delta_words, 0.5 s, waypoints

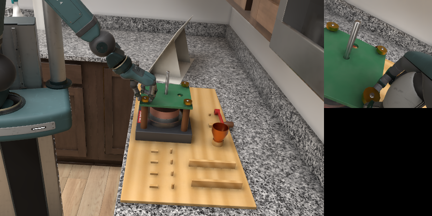R -21 470 905, 8 96 25, 98 -4 -18, 11, tips 15 29 124, 15 65 125, 7 45 62. Base. Camera 1556, 4 49 87, 100 -8 0

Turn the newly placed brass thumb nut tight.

R up 2 near 2 tipaway 5 cw 6 tipright 1 close 11t514543477i509460479m500500501 B500500500
